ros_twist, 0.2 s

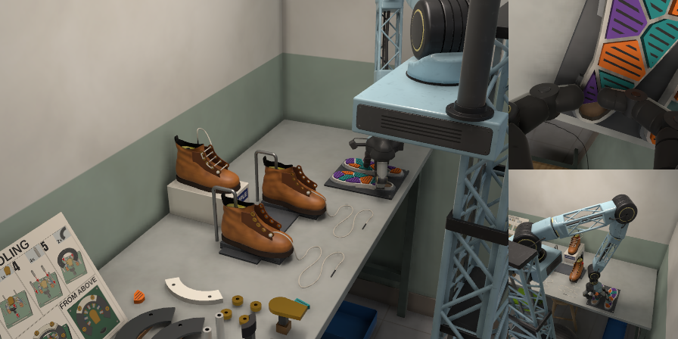R 304 -282 32, 4 -3 -100, 47 -88 5, 12, tips 0 -21 159, 30 113 166, 0 14 160, -30 112 167. Camera -323 1329 945, 51 -74 -45, -83 -55 -3

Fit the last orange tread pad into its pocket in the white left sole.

twist: {linear: {x: 0.002, y: 0.002, z: 0.040}, angular: {x: 0.00, y: 0.00, z: 0.00}}
gripper: {position: 0.023}
thumb: {thumb_x: 0.000, thumb_y: -0.024, thumb_z: 0.000}
index: {index_x: 0.000, index_y: 0.021, index_z: -0.011}
middle: {middle_x: 0.000, middle_y: 0.034, middle_z: 0.000}
ring: {ring_x: 0.000, ring_y: 0.021, ring_z: -0.016}
